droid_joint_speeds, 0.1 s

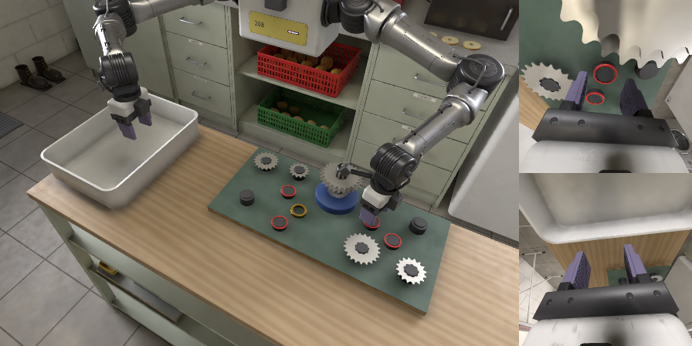R joints 84 29 -84 83 84 -92 -41, 602 -151 191, 0 0 -100, -100 -6 0, 55. L joints 56 74 -71 98 79 -77 -83, 456 489 72, 0 0 -100, -96 28 0, 54. Torso joints 332. Base. Camera 1103 520 813, -60 -35 -72, -50 87 0

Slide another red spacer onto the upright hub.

[0.00, 0.00, 0.00, 0.01, 0.00, 0.00, 0.00, 0.41, -0.02, 0.00, -0.01, -0.01, -0.01, 0.03, -0.01, 0.42, 0.000, 0.000, 0.000, 0.00]
